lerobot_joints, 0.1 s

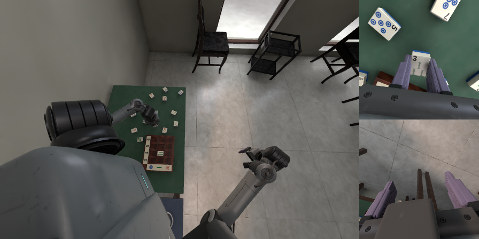R joints 21 -5 -14 84 1 -105 13, 536 -118 218, 0 0 -100, 0 -100 0, 94. L joints -35 20 22 104 -64 -57 -51, 179 412 50, 0 0 -100, 97 -23 0, 31. Torso joints 621. Base. Head 59 69. Camera 189 48 929, 19 31 -93, 86 -51 0
{"right_j1.pos": 21.3, "right_j2.pos": -5.1, "right_j3.pos": -13.9, "right_j4.pos": 83.5, "right_j5.pos": 1.5, "right_j6.pos": -105.4, "right_j7.pos": 13.4, "right_grip.pos": 100, "left_j1.pos": -35.4, "left_j2.pos": 20.5, "left_j3.pos": 22.4, "left_j4.pos": 103.9, "left_j5.pos": -64.1, "left_j6.pos": -57.4, "left_j7.pos": -51.2, "left_grip.pos": 33, "t1.pos": 621.3, "forward.pos": 0.0, "left.pos": 0.0, "turn_left.pos": 0.0, "pan.pos": 59.3, "tilt.pos": 68.7}

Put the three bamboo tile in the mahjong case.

{"right_j1.pos": 21.2, "right_j2.pos": -5.1, "right_j3.pos": -13.9, "right_j4.pos": 83.5, "right_j5.pos": 1.5, "right_j6.pos": -105.4, "right_j7.pos": 13.4, "right_grip.pos": 100, "left_j1.pos": -36.2, "left_j2.pos": 15.7, "left_j3.pos": 24.8, "left_j4.pos": 108.7, "left_j5.pos": -68.5, "left_j6.pos": -61.3, "left_j7.pos": -41.2, "left_grip.pos": 0, "t1.pos": 621.6, "forward.pos": -0.1, "left.pos": -0.1, "turn_left.pos": 0.0, "pan.pos": 59.3, "tilt.pos": 68.7}
